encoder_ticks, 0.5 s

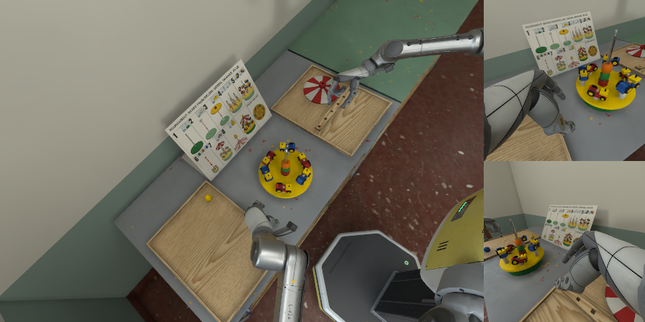R joints 26 76 -39 105 126 -35 -14, 568 -309 173, -15 64 -75, 89 41 18, 21, tips 14 24 134, 17 77 135, 7 47 80, -11 43 71. L joints 14 57 -39 132 33 -55 66, 510 187 137, -5 -43 -90, -99 13 -1, 35, tips 13 -15 134, 16 -86 136, 7 -47 80, -11 -44 72. Torso joints 821. Base. Camera 340 355 1013, 38 -26 -89, -75 -65 -13
2348,2912,1607,3241,3483,1655,1887,21,14,24,134,17,77,135,7,47,80,-11,43,71,2206,2698,1600,3555,2420,1425,2799,35,13,-15,134,16,-86,136,7,-47,80,-11,-44,72,821,0,0,2048

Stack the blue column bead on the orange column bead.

2349,2911,1606,3240,3482,1654,1887,22,14,24,134,17,77,136,7,47,79,-11,43,71,2228,2942,1491,3458,2864,1761,2324,34,13,-15,134,16,-86,136,7,-47,80,-11,-44,71,822,0,0,2048
